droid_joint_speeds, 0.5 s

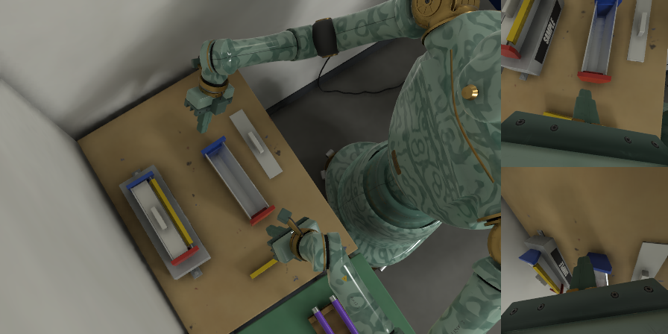R joints 39 17 -12 87 79 -107 114, 586 -192 933, 35 45 -82, -79 -32 -52, 0. L joints 61 44 -75 118 67 -73 23, 473 95 933, 42 -39 -82, -89 -37 -28, 0. Torso joints 356. Base. Camera 543 221 2206, -4 -22 -97, -98 21 -1

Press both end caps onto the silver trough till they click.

[-0.12, -0.08, -0.06, -0.07, -0.20, 0.23, -0.16, 1.00, -0.13, -0.19, -0.05, -0.24, -0.22, 0.13, -0.05, 1.00, 0.000, 0.000, 0.000, 0.000]
